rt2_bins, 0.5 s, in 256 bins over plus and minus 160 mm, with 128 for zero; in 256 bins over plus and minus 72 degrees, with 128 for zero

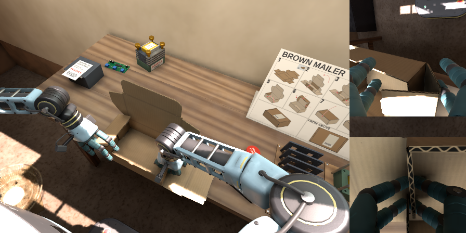R 417 -112 854, 8 1 -100, 0 100 1, 0, tips 18 -2 126, 19 11 126, -19 6 125, -19 -7 125. L 344 110 906, -1 -52 -86, 1 86 -52, 89, tips 18 53 131, 19 -52 131, -19 -49 132, -19 48 132. Base. Camera 172 -205 1512, 55 22 -81, 43 -90 5

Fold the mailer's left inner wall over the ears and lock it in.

0 128 128 128 128 128 128 255 128 128 128 128 128 128 128 128 128 128 128 128 170 151 141 91 127 129 50 128 128 128 128 128 128 128 128 128 128 129 128 128 128 128
